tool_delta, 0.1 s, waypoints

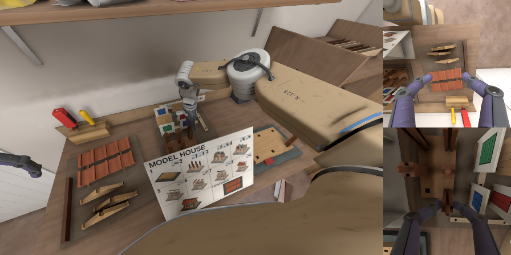R -7 524 434, 0 100 0, -37 0 93, 17, tips 0 -17 146, 0 17 147. L -380 279 88, 0 100 0, -93 0 -37, 60, tips 0 38 146, 0 -38 147. Base. Head -21 50. Camera 645, 0 77 64, 100 0 0

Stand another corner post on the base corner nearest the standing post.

R500500500500500500483t500520490i500470483 L500500500499500500499t500500501i500499500
